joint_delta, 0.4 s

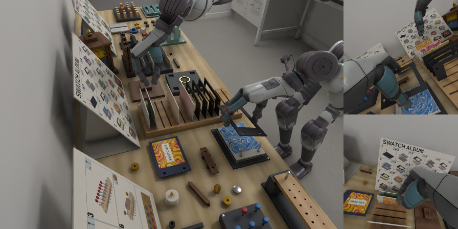R joints 110 22 -72 65 54 -73 70, 1002 -63 178, 1 30 -96, 92 -37 -10, 0, tips 22 45 153, 25 72 155, 9 54 93. L joints 71 45 -38 113 33 -68 39, 803 189 125, 28 -10 -95, -94 14 -30, 99, tips 21 4 154, 30 -116 155, 6 -114 155. Torso joints 411. Base. Camera 1245 590 650, -33 -66 -67, -89 45 -1

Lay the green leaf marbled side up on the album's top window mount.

R469524493497441586502501t500500500i500499500m500500499 L549483482442617393463485t500483502i500511501m500503500 B500500500
